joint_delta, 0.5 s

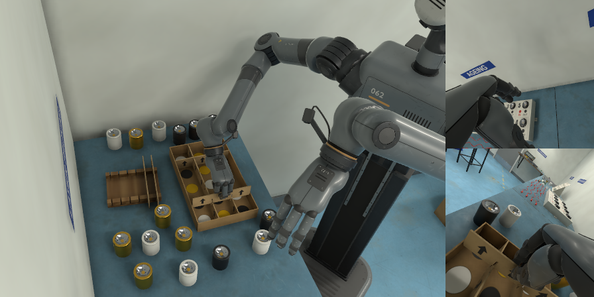R joints -28 64 -1 116 94 -49 -63, 361 -351 85, 5 7 -100, 50 86 8, 0, tips 17 40 123, 24 55 125, 6 55 124, -14 43 56. L joints 101 42 -64 74 -107 87 -127, 619 -20 535, 0 0 -100, -100 0 0, 96, tips 17 13 122, 29 -106 123, 6 -107 125, -18 -107 121. Torso joints 786. Base. Camera 1102 118 1186, -58 -39 -71, -63 77 9

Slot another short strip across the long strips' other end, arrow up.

R518489478481494500487500t502514495i499492497m500493497r500500500 L500500500499500500500500 B500500500
